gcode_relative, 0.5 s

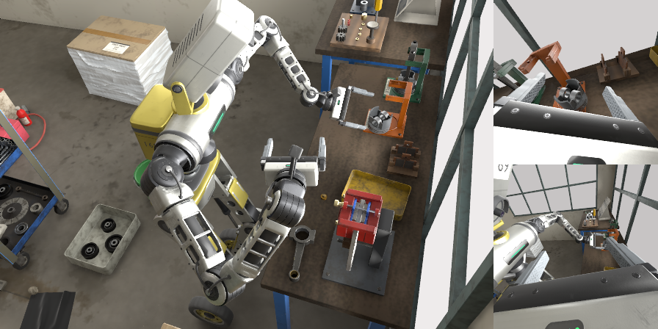R 362 -96 1250, -18 97 -18, 98 19 9, 110. L 475 416 912, 95 16 -26, -2 -82 -58, 110. Base. Camera 550 -742 1989, -29 58 -76, 94 34 -10

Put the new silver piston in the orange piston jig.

T2 G91 G1 X12.7 Y-0.2 Z-7.4 A-19.9 B-2.3 C29.4 S110.0
